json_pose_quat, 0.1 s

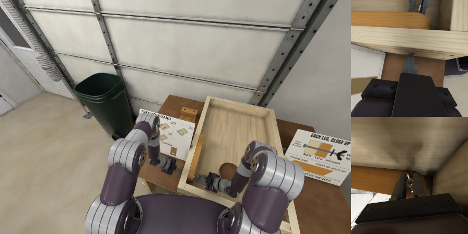R 323 -122 54, 38 64 -67, -93 26 -28, 22. L 358 20 59, 5 -61 -79, -94 25 -25, 0. Base. Camera 23 6 926, 68 7 -73, 9 -100 0
{"right": {"position": [0.323, -0.122, 0.054], "rotation": [0.386, -0.595, 0.692, 0.133], "gripper": 0.022}, "left": {"position": [0.358, 0.020, 0.059], "rotation": [0.164, 0.547, -0.773, 0.276], "gripper": 0.000}, "base": [0.000, 0.000, 0.000]}

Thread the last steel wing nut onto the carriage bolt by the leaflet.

{"right": {"position": [0.325, -0.116, 0.051], "rotation": [0.385, -0.593, 0.693, 0.139], "gripper": 0.009}, "left": {"position": [0.358, 0.013, 0.060], "rotation": [0.163, 0.547, -0.773, 0.277]}}
